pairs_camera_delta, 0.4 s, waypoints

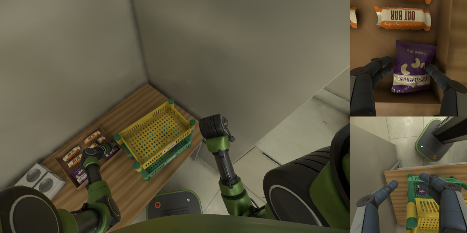R 175 102 755, 0 51 86, -67 64 -38, 44, tips 0 -31 146, 12 30 146, -12 30 147. L -435 222 1024, -25 27 93, 69 -63 37, 73, tips 0 46 146, 12 -45 147, -12 -45 147. Base. Camera 1021, 0 -51 -86

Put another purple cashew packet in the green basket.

R: position x=+0 y=+0 z=+0 grip=+1 thumb thumb_x=+0 thumb_y=-1 thumb_z=+0 index index_x=+0 index_y=+0 index_z=+0 middle middle_x=+0 middle_y=+0 middle_z=+0 | L: position x=+0 y=+2 z=+2 rotation rx=-0.1 ry=+0.0 rz=+0.0 grip=-23 thumb thumb_x=+0 thumb_y=-11 thumb_z=-1 index index_x=+0 index_y=+12 index_z=-1 middle middle_x=+0 middle_y=+12 middle_z=+0 | base forward=+0 left=+0 turn_left=+0.0
